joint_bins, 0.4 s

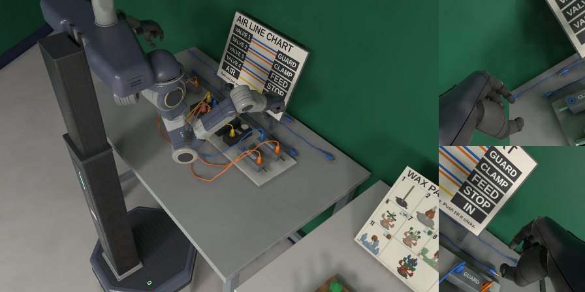R joints -4 17 36 124 23 -92 -30, 467 -290 1071, 30 3 -95, 95 10 30, 16, tips 15 25 124, 15 69 125, 7 44 74, -10 40 66, -21 39 59. L joints 16 14 38 127 32 -97 -34, 399 386 1072, 31 3 -95, -95 -10 -31, 15, tips 15 -25 125, 15 -68 125, 6 -43 74, -10 -40 66, -22 -39 60. Torso joints 676. Base. Camera -360 -1046 1980, 44 56 -70, 79 -61 1

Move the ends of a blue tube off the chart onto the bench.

128 129 127 127 126 128 128 43 128 128 128 128 128 128 128 128 128 128 128 128 128 128 128 128 129 127 126 127 129 128 41 128 128 128 128 128 128 128 128 128 128 128 128 128 128 128 128 138 131 129
